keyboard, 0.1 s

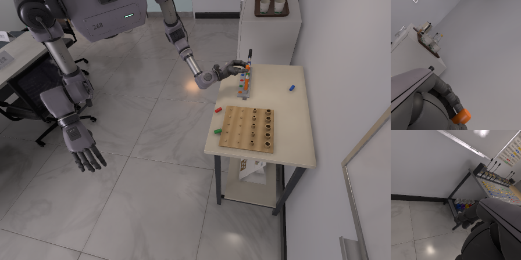R -422 607 419, 0 100 0, 52 0 -86, 96, tips 15 -12 123, 26 105 124, 5 106 125, -16 106 122, -40 102 103. L 204 675 958, 97 9 -22, -23 8 -97, 13, tips 14 -32 124, 22 -61 125, 5 -60 125, -12 -43 56, -28 -41 51. Base. Camera 849, -8 77 63, 100 10 0

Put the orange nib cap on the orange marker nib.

L> f3 x13
